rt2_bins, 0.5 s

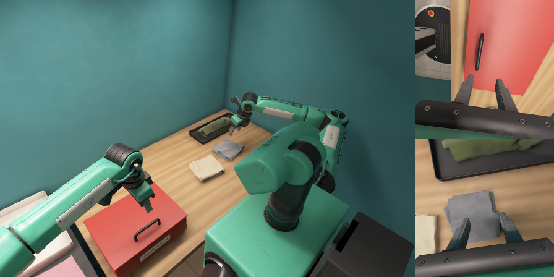R 568 -457 108, 31 -1 -95, -1 -100 1, 54. L 404 171 213, 2 -15 -99, 100 1 1, 40. Base. Camera -63 374 841, 56 -56 -61, -69 -72 3

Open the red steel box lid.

0 130 122 112 131 123 129 136 128 128 128 128 128 128 163 128 128 128
